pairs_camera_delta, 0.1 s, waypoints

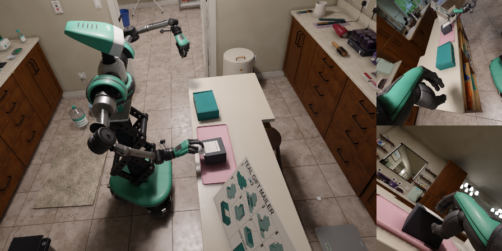R 59 121 1389, 90 22 39, 42 -71 -57, 31, tips 15 23 124, 24 70 125, 6 70 125, -10 40 66, -21 39 60. L -43 -490 1819, 9 72 68, -52 -55 65, 15, tips 15 -32 125, 23 -62 126, 6 -62 125, -10 -40 66, -21 -39 60. Base. Camera 2007, -8 -72 -68

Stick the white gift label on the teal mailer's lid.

R: position x=+0 y=-1 z=+0 rotation rx=-0.1 ry=-0.3 rz=-0.2 grip=-6 thumb thumb_x=+0 thumb_y=+5 thumb_z=+0 index index_x=+0 index_y=-5 index_z=+0 middle middle_x=+0 middle_y=-5 middle_z=+0 ring ring_x=+0 ring_y=+0 ring_z=+0 little little_x=+0 little_y=+0 little_z=+0 | L: position x=+0 y=+0 z=+0 rotation rx=-0.1 ry=-0.4 rz=-0.3 grip=-1 thumb thumb_x=+0 thumb_y=+0 thumb_z=+0 index index_x=+0 index_y=+0 index_z=+0 ring ring_x=+0 ring_y=+0 ring_z=+0 little little_x=+0 little_y=+0 little_z=+0 | base forward=+0 left=-1 turn_left=+0.0
